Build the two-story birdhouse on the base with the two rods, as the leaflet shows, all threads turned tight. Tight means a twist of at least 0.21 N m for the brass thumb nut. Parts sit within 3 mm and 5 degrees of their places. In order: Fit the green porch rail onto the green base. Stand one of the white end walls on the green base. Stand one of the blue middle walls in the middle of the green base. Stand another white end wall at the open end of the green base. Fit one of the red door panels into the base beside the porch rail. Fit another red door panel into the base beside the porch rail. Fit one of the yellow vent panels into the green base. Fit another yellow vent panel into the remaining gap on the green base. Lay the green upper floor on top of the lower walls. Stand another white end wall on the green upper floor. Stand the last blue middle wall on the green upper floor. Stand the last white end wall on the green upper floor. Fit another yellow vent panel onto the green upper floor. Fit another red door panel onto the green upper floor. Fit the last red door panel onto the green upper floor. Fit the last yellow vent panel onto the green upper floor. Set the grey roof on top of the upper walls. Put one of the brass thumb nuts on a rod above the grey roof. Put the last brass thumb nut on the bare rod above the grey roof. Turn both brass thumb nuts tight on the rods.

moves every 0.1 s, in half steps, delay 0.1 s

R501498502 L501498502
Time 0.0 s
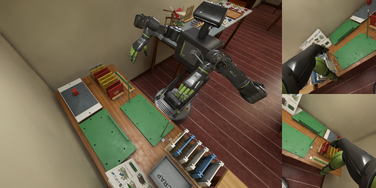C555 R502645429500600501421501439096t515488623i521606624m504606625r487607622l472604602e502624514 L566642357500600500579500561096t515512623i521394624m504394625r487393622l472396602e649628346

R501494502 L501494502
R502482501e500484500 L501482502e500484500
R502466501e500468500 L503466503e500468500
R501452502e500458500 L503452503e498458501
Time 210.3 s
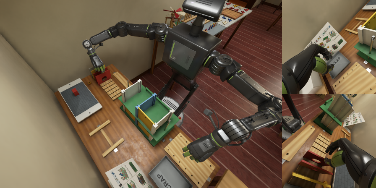C555 R422696446502600499563498423017t515531624i524563626m506563625r490540566l479540559e467631496 L562658281499600500590501544021t515471624i524436626m507435625r490459566l478461560e655621318

R499502504
hold
hold
hold
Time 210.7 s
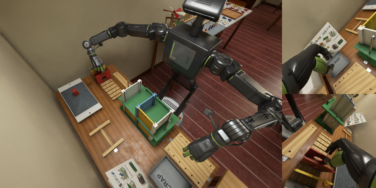C555 R421697448501600499565498424017t515531624i524563626m506563625r490540566l479540559e467631495 L562658281499600500590501544021t515471624i524436626m507435625r490459566l478461560e655621318

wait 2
R504496499
hold
R504498499
R502498499
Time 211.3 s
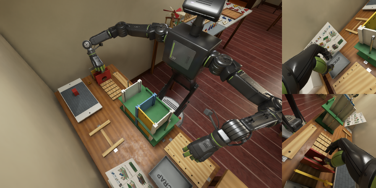C555 R421697447501600499564499424017t515531624i524563626m506563625r490540566l479540559e467631495 L562658281499600500590501544021t515471624i524436626m507435625r490459566l478461560e655621318

hold
R502498499
R504506499502500499500
R504518499
R504530501501498498500
R502536501
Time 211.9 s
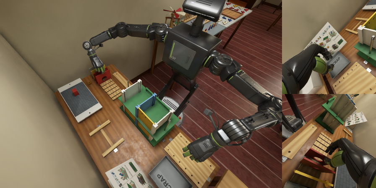C555 R422699447501600500564499424017t515531624i524563626m506563625r490540566l479540559e467632494 L562658281499600500590501544021t515471624i524436626m507435625r490459566l478461560e655621318

R502534499
R502528499
R502518501
R502508501
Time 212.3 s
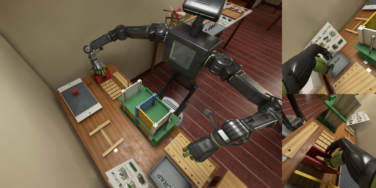C555 R422707447503600500565498424017t515531624i524563626m506563625r490540566l479540559e466635491 L562658281499600500590501544021t515471624i524436626m507435625r490459566l478461560e655621318

hold
hold
hold
Rt500505500i500494500m501495500
hold
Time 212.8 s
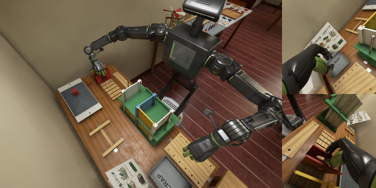C555 R422708447502600500565498424017t515531624i524563626m506563625r490540566l479540559e466636490 L562658281499600500590501544021t515471624i524436626m507435625r490459566l478461560e655621318

Rt500505500i500493500m500495500
Rt500505500i499493500m500495500
Rt500505500i500493500m500495500
Rt500500499i500497499m500495500
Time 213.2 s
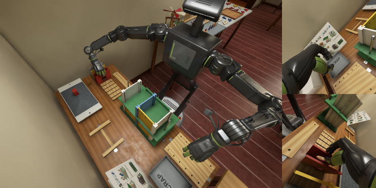C555 R422708447502600500565498424005t515536625i524555626m506557625r490540566l479540559e466636490 L562658281499600500590501544021t515471624i524436626m507435625r490459566l478461560e655621318

Rt500504498i499495498m500499499
Rt501511497i498494498m499498498r500501498l500500499
Rt501517495i498493497m499496497r500500497l500500497
Rt502517494i498491496m499495497r500500497
